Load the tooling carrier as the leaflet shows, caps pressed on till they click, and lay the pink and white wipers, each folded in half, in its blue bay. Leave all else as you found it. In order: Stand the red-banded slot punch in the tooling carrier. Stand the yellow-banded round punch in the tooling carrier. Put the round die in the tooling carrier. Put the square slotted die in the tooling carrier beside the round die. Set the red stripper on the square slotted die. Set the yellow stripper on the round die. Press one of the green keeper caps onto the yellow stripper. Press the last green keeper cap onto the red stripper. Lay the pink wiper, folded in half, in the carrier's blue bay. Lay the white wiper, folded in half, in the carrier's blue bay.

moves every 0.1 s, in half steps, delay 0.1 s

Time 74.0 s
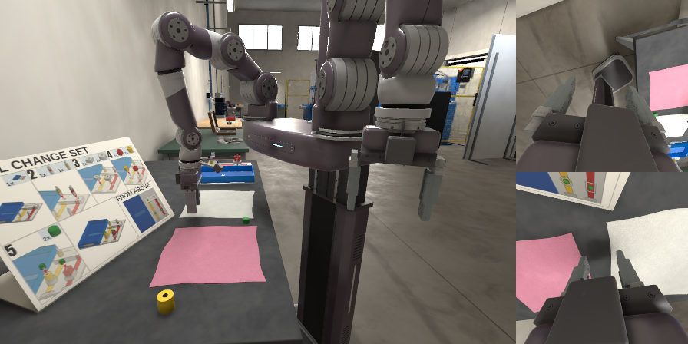C517 R450589432500600501494499600052e448462430 L551545344500600500407500537094e550422366

R506498383
R508496384
R509496382
R509494380
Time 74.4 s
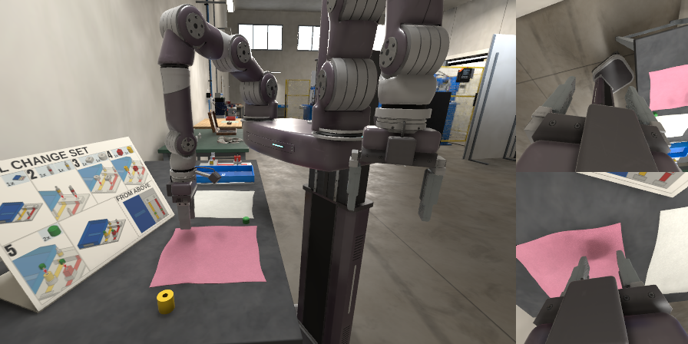C517 R451589408500600501494499600052e459463418 L551545344500600500407500537094e550422366

R511494381
R514496384496500499500
R514494384
R514494384
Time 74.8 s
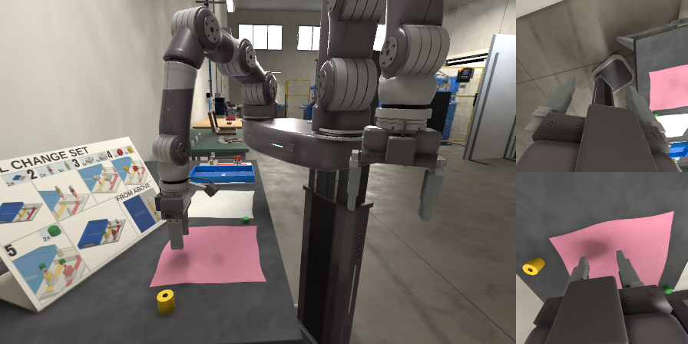C517 R453588383500600501494499600052e467467410 L551545343500600500407500537094e550422366

R514494384
R514496386
R514496390
R512496409498498499500
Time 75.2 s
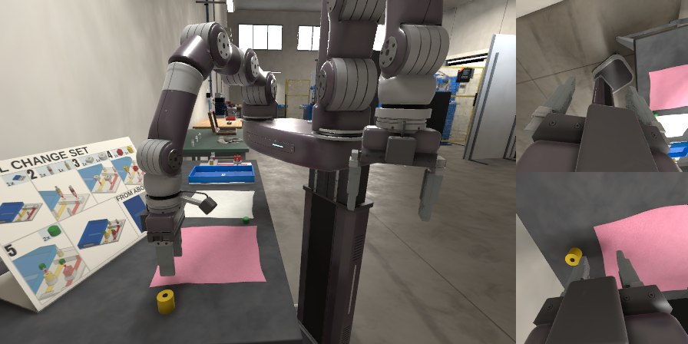C517 R456588360500600501494499600052e473478403 L551545343500600500407500537094e550422367

R511498434
R507498462
R504498484
hold
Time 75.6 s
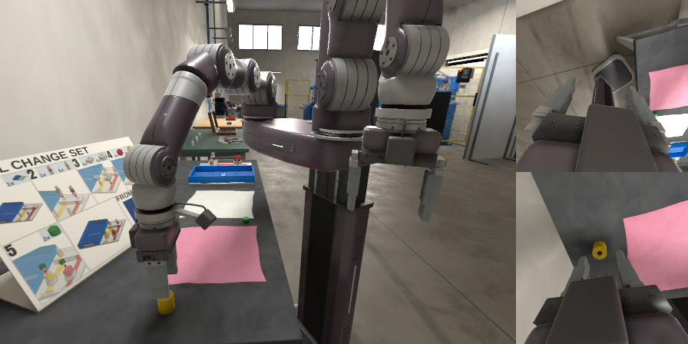C517 R457587350500600501493499600052e475486401 L551545344500600500407500537094e550422367

hold
hold
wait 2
R502500507
hold
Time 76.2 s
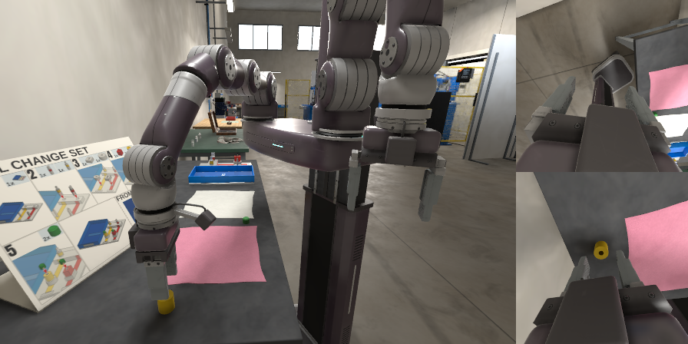C517 R457588350500600500493500600052e475486401 L551545344500600500407500537094e550422367

hold
hold
R499516502
R498534499
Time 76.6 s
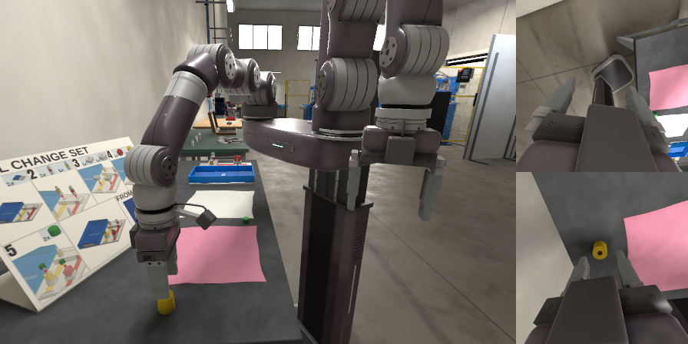C517 R457589350500600500493500600052e475487401 L551545344500600500407500537094e550422367

R497544501
R499542502
R501534503
R501520503
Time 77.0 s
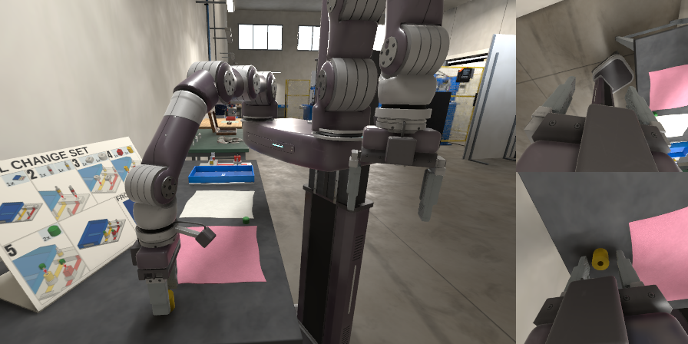C517 R457598350500600501493499600052e475496400 L551545344500600500407500537094e550422367

R501508503
hold
hold
hold
R499498502500500500460
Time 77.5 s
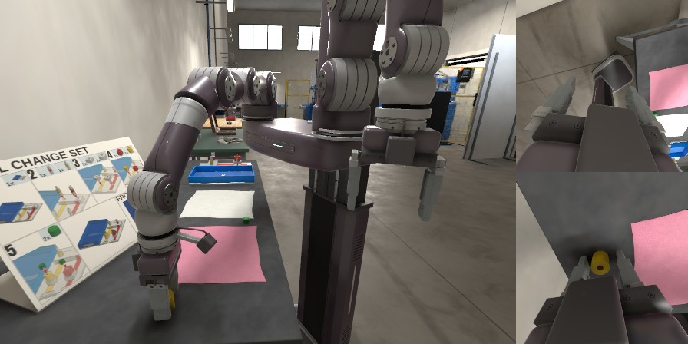C517 R457599350500600500493500600052e475497400 L551545344500600500407500537094e550422367

R499498502500500500460
R501498503500500500466
hold
R499488508
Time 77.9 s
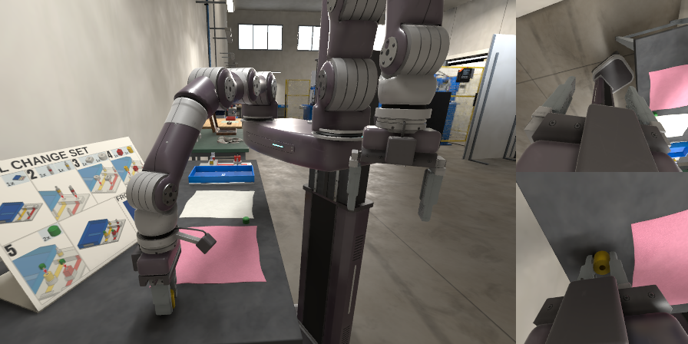C517 R456599350500600500493500600029e475497400 L551545344500600500407500537094e550422367

R498472518
R491458542
R484454575500498500500
R480454597500496500500
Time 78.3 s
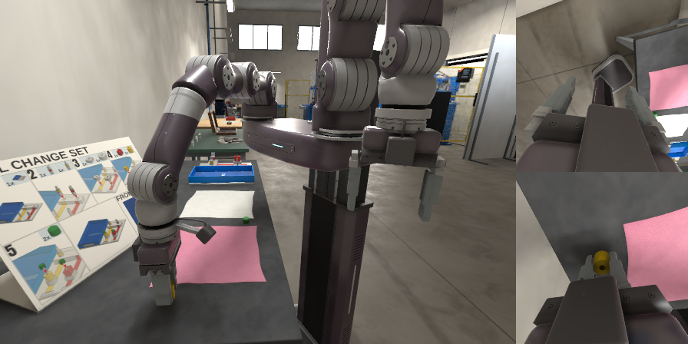C517 R455592358500600499493501600029e472483403 L551545343500600500407500537094e550422367

R479456605
R476460606503496499500
R476462608
R477464604502496501500
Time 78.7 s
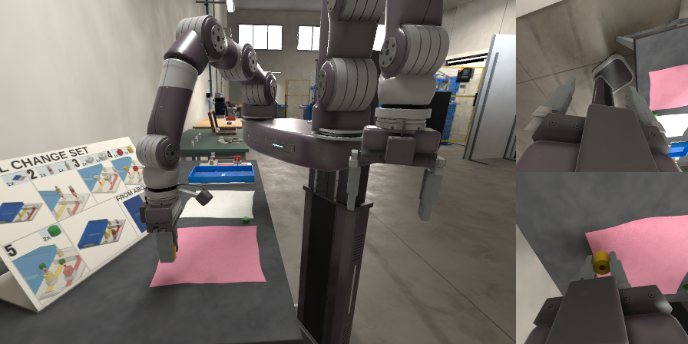C517 R451585377500600499490501600029e467466411 L551545344500600500407500537094e550422366

R480466597
R482472579502498501500
R488482557
R492490533
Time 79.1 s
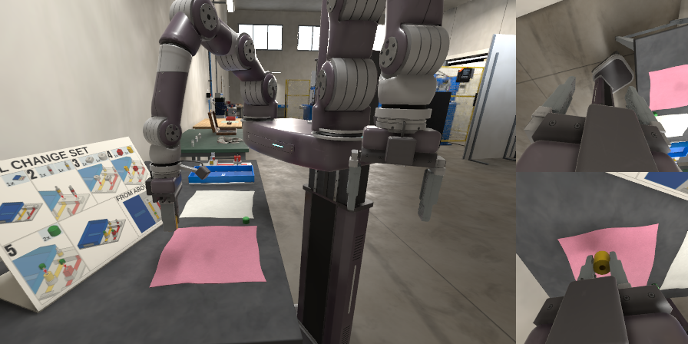C517 R447578394500600499488501599029e463457419 L551545344500600500407500537094e550422366

R496496516
hold
hold
R501498503
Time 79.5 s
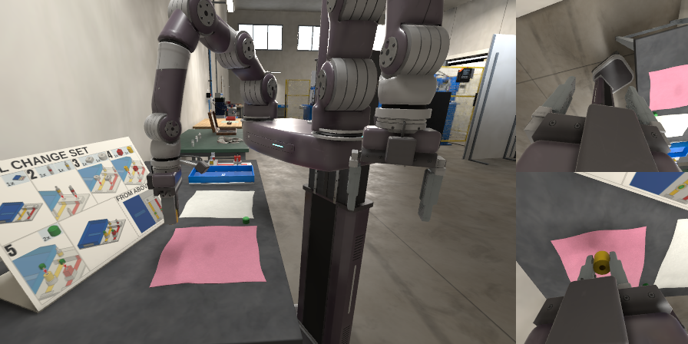C517 R446578397500600500488500599029e462456420 L551545343500600500407500537094e550422366

B499500496
B498500485
B496500468
B494499452
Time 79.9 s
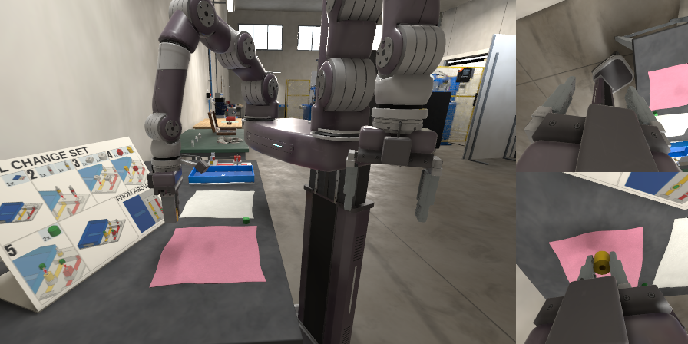C517 R445578401500600500493500600029e462456424 L548545343500600500409500541094e547422366

B492499440
B491499433
B490500430
B491500432
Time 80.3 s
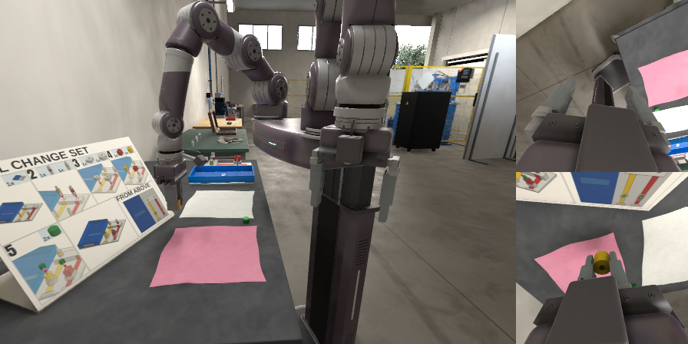C517 R442578422500600500512500599029e463456440 L532545346500600500418500557094e536422368

B492500439
B494499450
B495499464
B498500481
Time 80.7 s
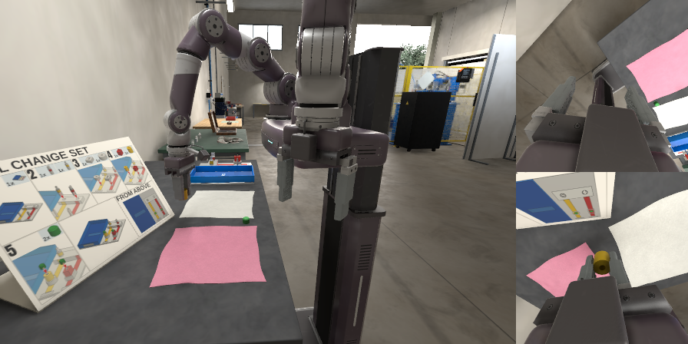C517 R443578438500600500527500596029e466456453 L520545349500600500428500570094e527422370

hold
hold
hold
hold
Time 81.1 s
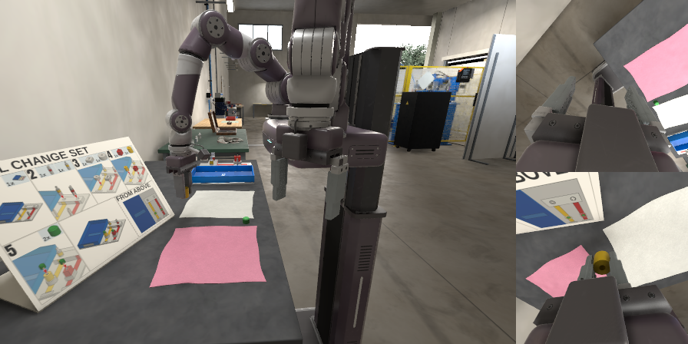C517 R443578438500600500527500596029e466456453 L520545349500600500428500570094e527422371

hold
R507496530500498500500
R513496557500496500500
R520494587500494500500
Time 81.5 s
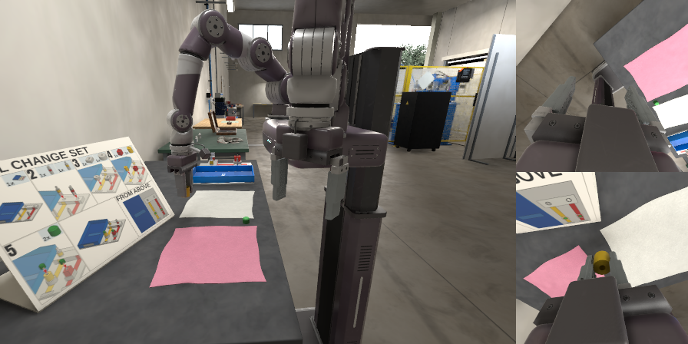C517 R444578444500600500526500597029e466455457 L520545349500600500428500570094e527422371

R523494605502494500500
R525492615502492500500
R525492617502492500500
R527494617502492500500
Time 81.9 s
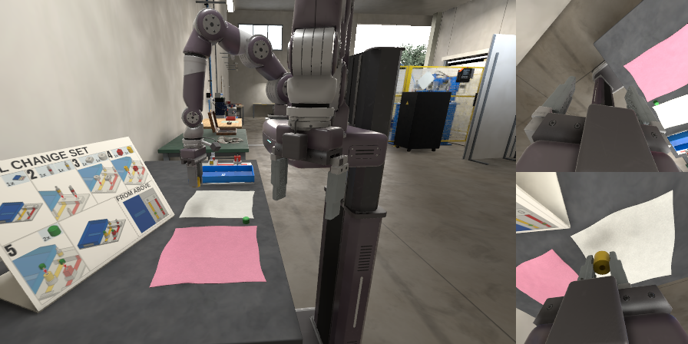C517 R449576466500600500520501598029e463450471 L520545349500600500428500570094e527422370

R527494617502492500500
R527494617500492500500e504492594
R525492617500492500500e516494597 Le500498498
R521490615500492498500e532494597 Le498498492
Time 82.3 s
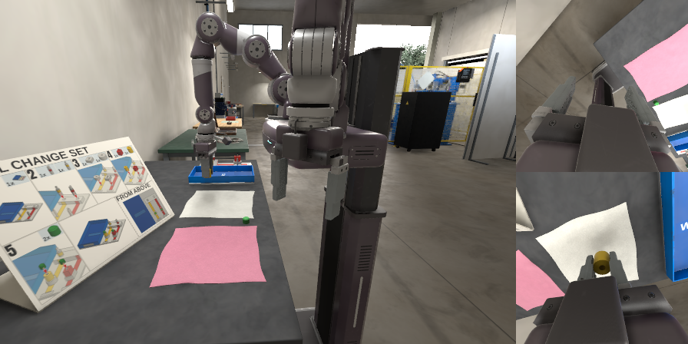C517 R455576490499600500515500599029e463449490 L520545349500600500428500570094e527422371

R519490617502492498500e534494599
R519490615500494500500e540496592 Le500502498
R521490617500494500500e544496590 Le500500498
R519490617500492500500e546498588
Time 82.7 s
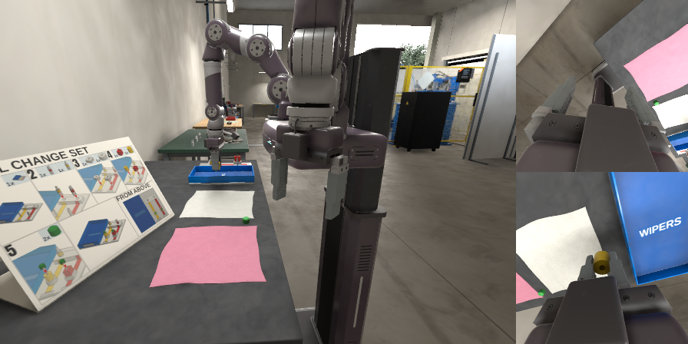C517 R460575513500600500510500600029e470448510 L520545349500600500428500570094e527422370

R521492617500492500500e544500584
R523494617500492500500e542502580
R527496617502492500500e539506576
R527496617502492500500e541508568
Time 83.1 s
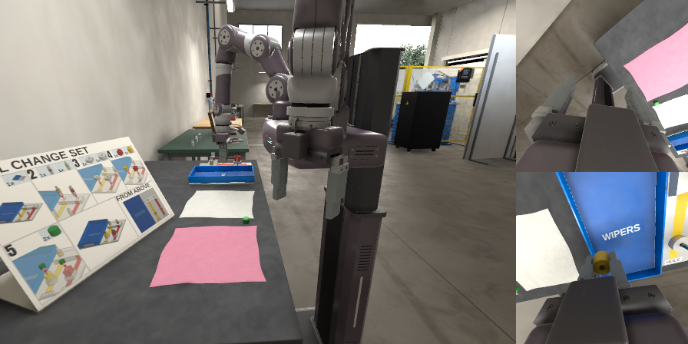C517 R465574537499600499503501600029e479448527 L520545349500600500428500570094e527422370

R527496617502492498500
R525496617502492498500
R525498615502492500500
R525500613502492500500
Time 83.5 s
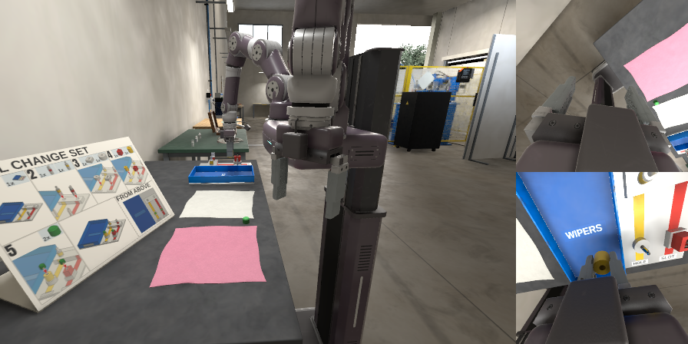C517 R470573561500600499498501600029e487451540 L520545349500600500428500570094e527422370

R523502605504492500500
R518504583
R513508559502496500500
R507510532
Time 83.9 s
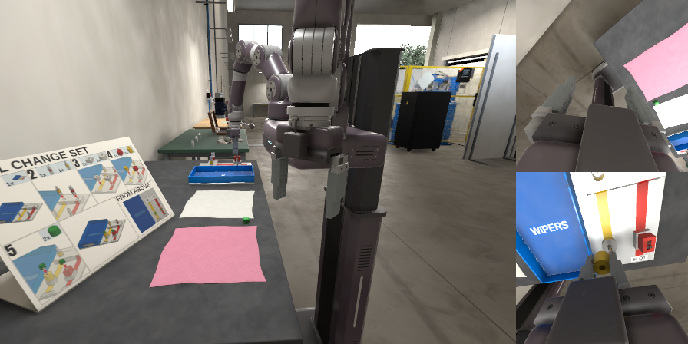C517 R474575578500600499493501600029e492457548 L520545349500600500428500570094e527422370

R503510512
R500510500
R500508498
R500504498
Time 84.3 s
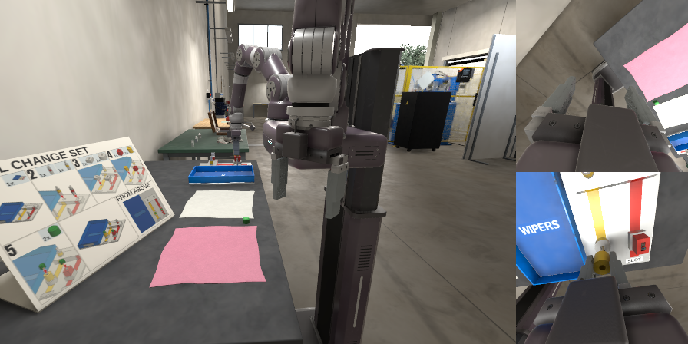C517 R474577580500600500493500600029e492459549 L520545349500600500428500570094e527422370

R500502500
hold
hold
R500498498
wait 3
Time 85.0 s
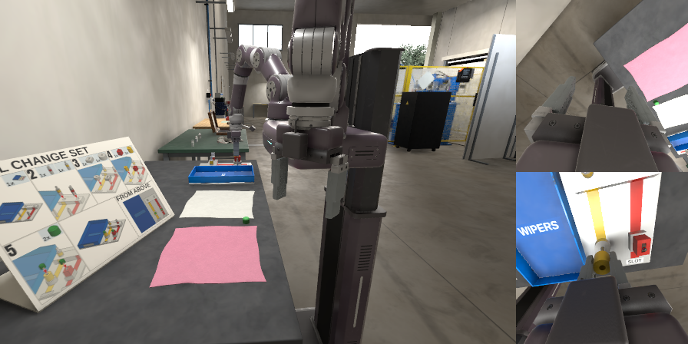C517 R474578580500600500493500600029e491460550 L520545349500600500428500570094e527422370

R500498498
R500498496
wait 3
R508502502
R514506505
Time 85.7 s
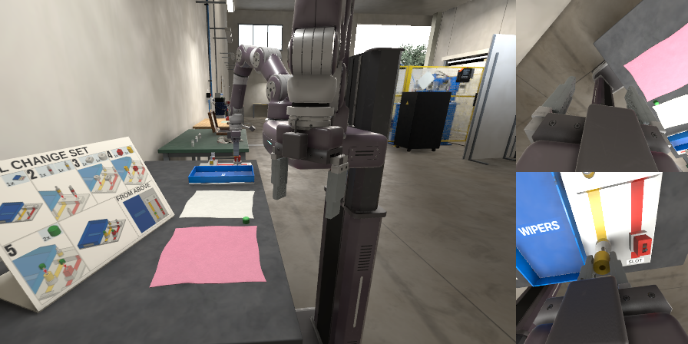C517 R475578580500600500493500600029e492460550 L520545349500600500428500570094e527422370

R512508503
R504508502
R500512500502500498500
R500518498
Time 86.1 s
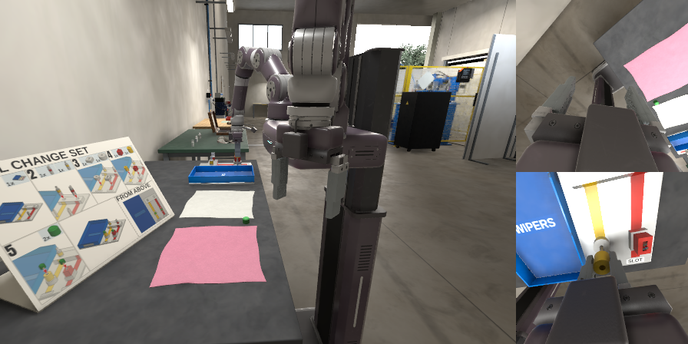C517 R476580581500600500493500600029e492461551 L520545349500600500428500570094e527422370

R502522498
R502520498
hold
hold
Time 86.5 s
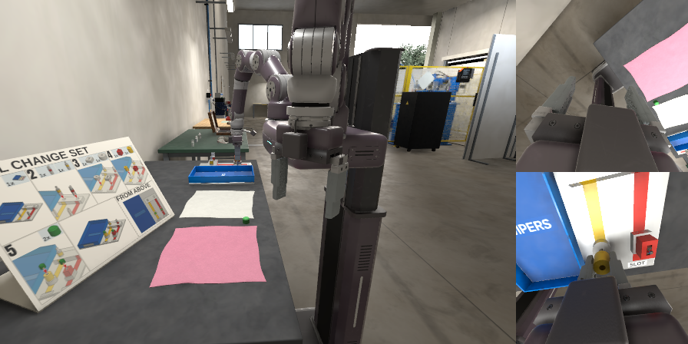C517 R476584580500600500493500600029e491465552 L520545349500600500428500570094e527422370

hold
R502512498
R502526498
R502528500
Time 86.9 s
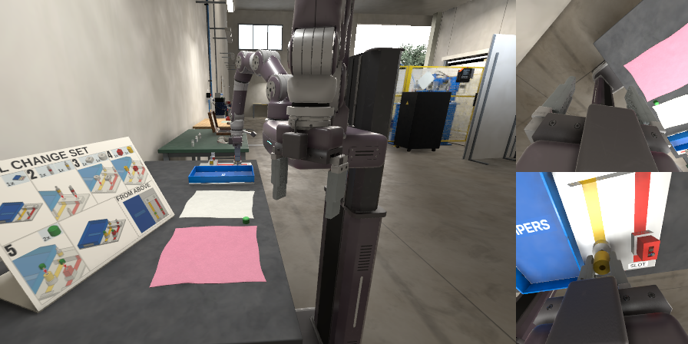C517 R476587580500600500493500600029e491467553 L520545349500600500428500570094e527422370

R502520500
R502514498
R502510498
hold
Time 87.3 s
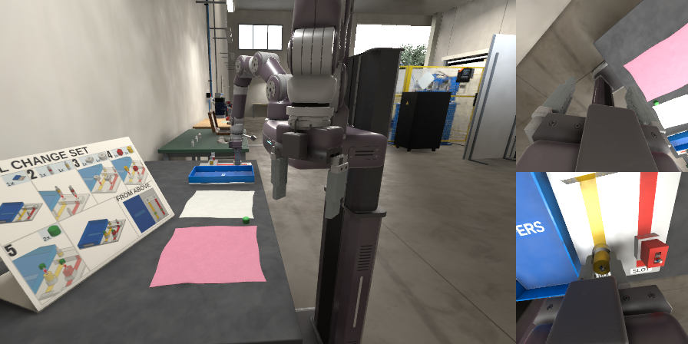C517 R476591580500600500493500600029e490470554 L520545349500600500428500570094e527422370

hold
R502500500500500500518
hold
hold
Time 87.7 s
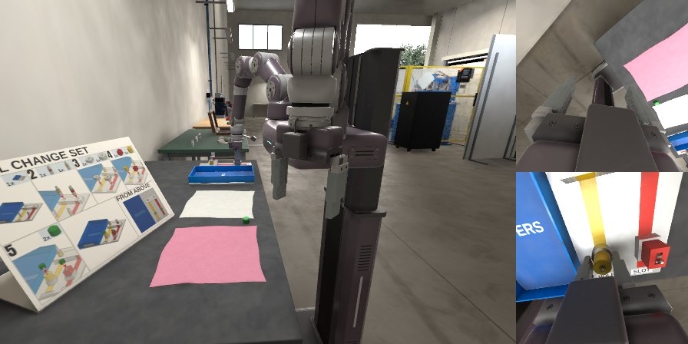C517 R476591580500600500493500600047e490470554 L520545349500600500428500570094e527422370

hold
R500494498
R500472496
R500448492
R497428470
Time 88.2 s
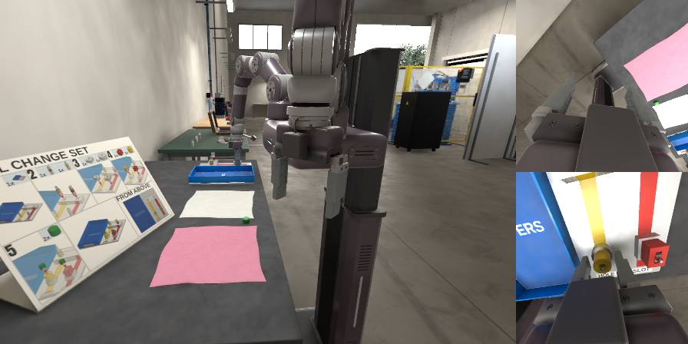C517 R476588580500600500493500600047e491466552 L520545349500600500428500570094e527422370

R493424442
R488444414
R485474397
R483496387498500500500
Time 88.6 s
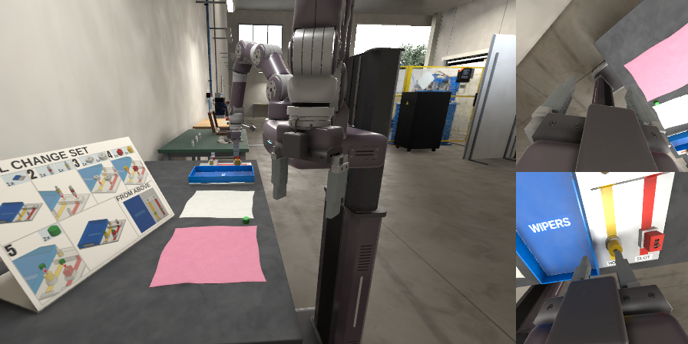C517 R474575567500600501493499600047e489453542 L520545349500600500428500570094e527422370

R483508387
R485516387
R487518386
R489520386
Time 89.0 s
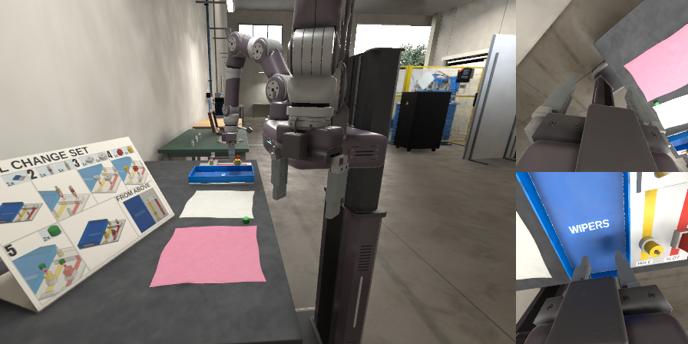C517 R470577544500600501493499600047e481451531 L520545349500600500428500570094e527422370

R491522386e445512442
R495524386e437518439 Le502500502
R497524386
R497522386
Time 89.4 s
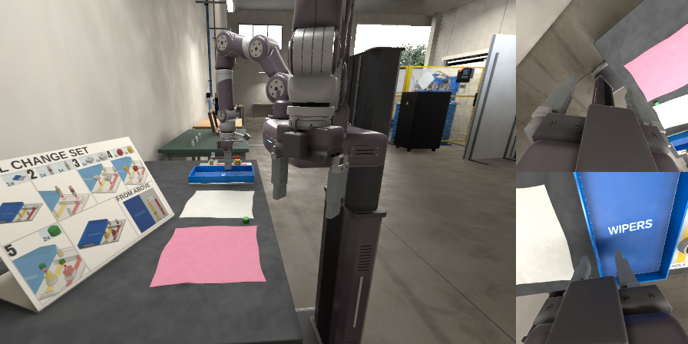C517 R469581521501600501493499600047e469455517 L520545349500600500428500570094e527422370

R501520388
R507520386
R511518385
R515518387
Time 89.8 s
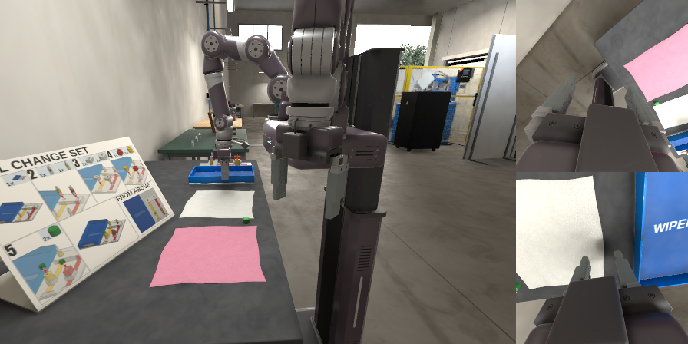C517 R469586498501600502493499600047e462459495 L520545349500600500428500570094e527422370

R521516387
R525514389496500500500
R531512390
R537510392
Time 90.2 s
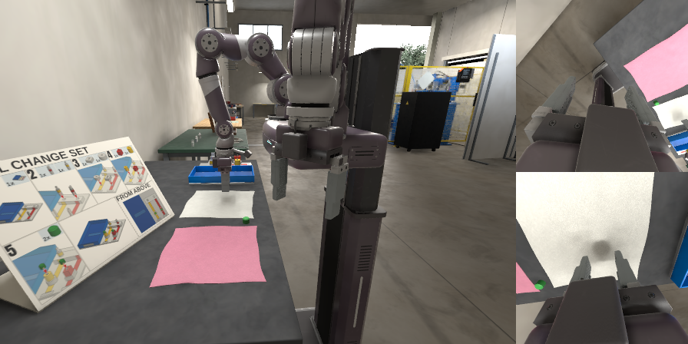C517 R473589475500600502493498600047e464462468 L520545349500600500428500570094e527422370

R543506392496500500500
R549504394
R551504398
R552502406
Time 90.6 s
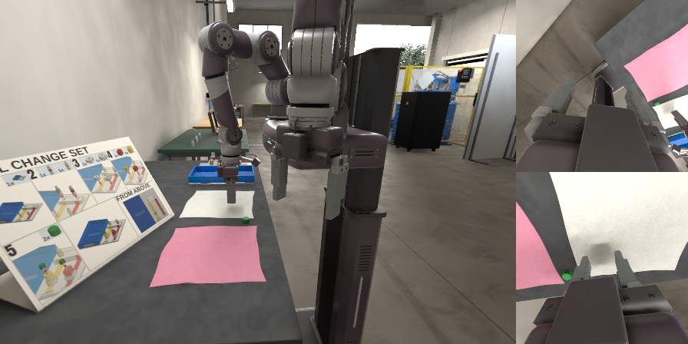C517 R482590453500600501493499600047e478463445 L520545349500600500428500570094e527422370

R550500416
R539500436
R526500459
R513500479
